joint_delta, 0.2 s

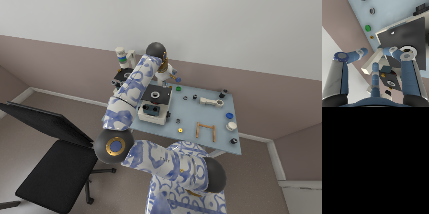R joints -96 63 -109 102 -120 -71 45, 501 222 288, 49 -12 -86, -42 83 -35, 42, tips 0 -29 147, 25 14 147, -25 15 147. Torso joints 465. Base. Camera 10 165 717, 55 11 -83, 19 -98 0

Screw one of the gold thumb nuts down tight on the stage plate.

R558481527463477394601501t500500500i501500500m500500500 B500500500
